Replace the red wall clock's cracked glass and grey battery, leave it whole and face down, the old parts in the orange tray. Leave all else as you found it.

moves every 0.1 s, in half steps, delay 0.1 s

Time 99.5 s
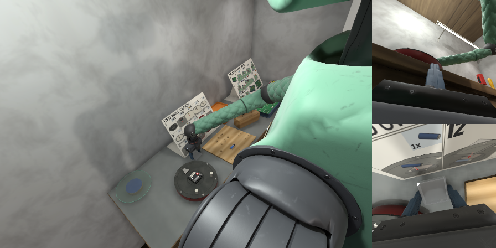C536 R482722457500600500569500572062e604632474 L512729385475412541585500552000e501696269

L504500502
hold
hold
hold
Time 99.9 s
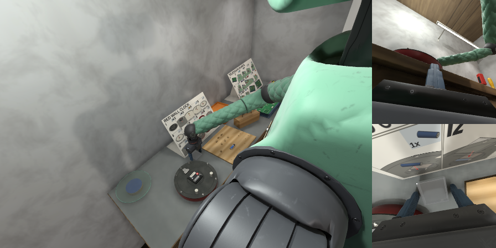C536 R483722457500600499569500572078e605632474 L513729385475412541585500552000e501696269

R502476499
R502444499e484482512
R502418490e483472517
R502408472
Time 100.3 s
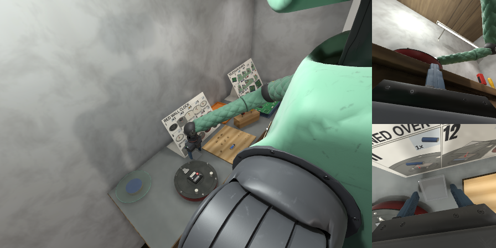C536 R483714457500600499569500572078e606627476 L512729385475412541585500552000e501696269

R502428438500498500500
R500466402
R499490379
R499498374e443540478
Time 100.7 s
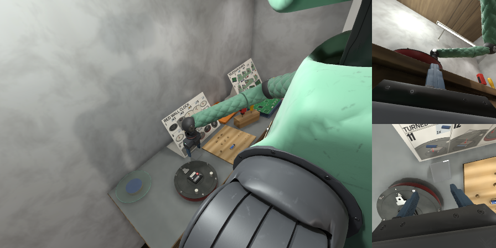C536 R482701444500600500568500573078e604627477 L513729385475412541585500552000e501696269

R498500382
R498500385500498500500
R501500406
R504500431
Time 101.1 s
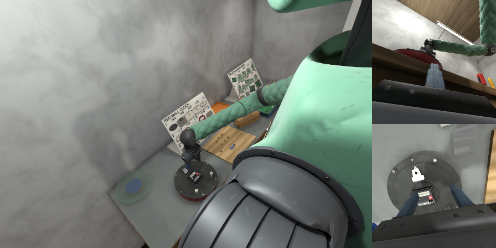C536 R481701415500600500568500573078e594637471 L512729385475412541585500552000e501696269

R501500459
R503500485
hold
hold
